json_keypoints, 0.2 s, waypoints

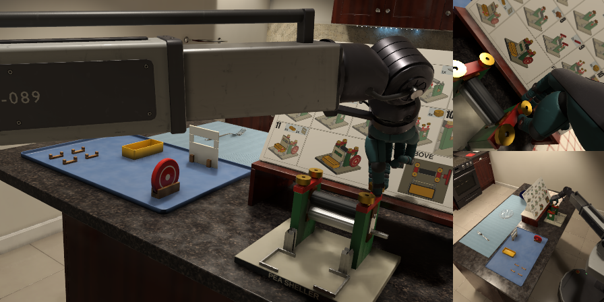R 726 -250 146, 8 -8 -99, 90 44 4, 21, tips 15 31 121, 24 69 124, 5 65 123, -8 29 71, -18 29 63. Base. Camera 88 -541 381, 67 69 -29, 73 -68 7
{"arm": {"points": [715.6, -240.4, 264.9, 707.2, -258.8, 144.8, 744.2, -240.7, 146.6], "thumb": [14.9, 30.6, 121.2], "index": [24.1, 69.0, 123.7], "middle": [5.3, 64.7, 123.2], "ring": [-8.1, 29.3, 71.5], "little": [-17.7, 28.6, 63.0]}, "base": [0.0, 0.0, 0.000]}

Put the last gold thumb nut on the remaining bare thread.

{"arm": {"points": [715.6, -240.3, 264.9, 699.1, -262.7, 144.5, 752.3, -236.6, 146.9], "thumb": [14.9, 19.9, 121.2], "index": [24.1, 75.3, 122.7], "middle": [5.8, 76.0, 122.2], "ring": [-8.3, 30.3, 74.5], "little": [-17.8, 30.6, 67.0]}, "base": [0.0, -0.2, 0.000]}
